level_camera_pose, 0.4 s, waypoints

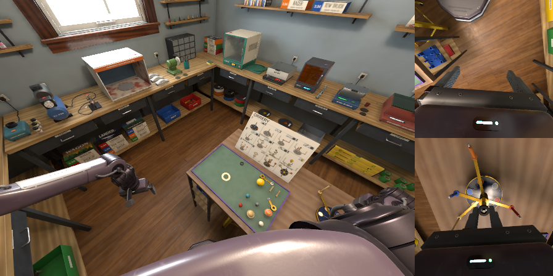R 662 711 160, 0 100 0, -67 0 -75, 24. L -332 714 250, 0 100 0, -97 0 -26, 110. Base. Camera 854, 0 75 67, 100 0 0
R666678290500600500433500425024 L417679313500600500403500474110 B500500500

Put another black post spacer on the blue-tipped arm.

R665685290500600500433500425000
